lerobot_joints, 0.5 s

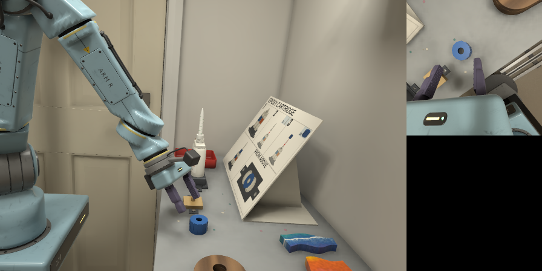R joints 56 16 52 138 -106 29 -75, 466 -107 915, 51 -28 -81, -48 -88 0, 62. Torso joints 426. Camera 434 -650 1222, 11 96 -26, 99 -9 9
{"j1.pos": 55.5, "j2.pos": 16.3, "j3.pos": 52.4, "j4.pos": 138.3, "j5.pos": -105.9, "j6.pos": 28.6, "j7.pos": -75.2, "grip.pos": 87, "t1.pos": 426.4}

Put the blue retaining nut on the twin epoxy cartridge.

{"j1.pos": 53.5, "j2.pos": 20.8, "j3.pos": 51.0, "j4.pos": 137.3, "j5.pos": -112.2, "j6.pos": 32.3, "j7.pos": -72.2, "grip.pos": 87, "t1.pos": 426.3}
